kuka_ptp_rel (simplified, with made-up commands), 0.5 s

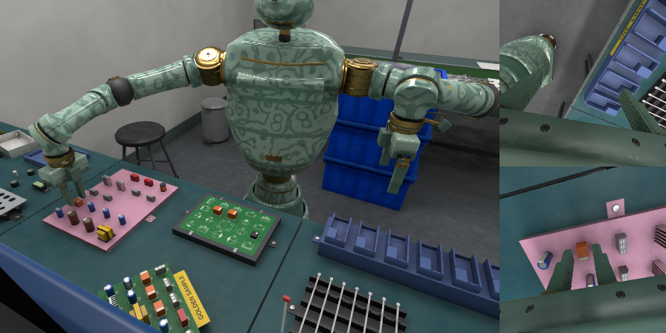R joints 70 65 -60 72 112 -108 142, 514 -521 26, 0 0 -100, -97 23 0, 28. L joints 97 69 -72 122 145 -130 12, 405 311 171, -1 0 -100, 100 1 -1, 110. Torso joints 285. Base. Camera 1070 102 574, -82 -17 -54, -21 98 2

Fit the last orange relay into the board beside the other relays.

R: PTP_REL {A1 -0.73, A2 -0.36, A3 -0.06, A4 -0.51, A5 -0.69, A6 1.12, A7 -0.71}
R: GRIP(9.8)
